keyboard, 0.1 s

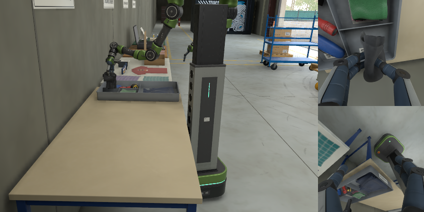R 313 488 2826, -13 97 -20, 83 0 -55, 110, tips 0 -64 145, 12 63 147, -12 63 147. L -408 543 2385, -9 99 -8, -22 -10 -97, 8, tips 0 12 143, 12 -13 146, -12 -13 146. Base. Camera 1556, 1 32 95, 100 -2 0

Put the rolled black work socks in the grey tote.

L> a1 f1 s3 x8
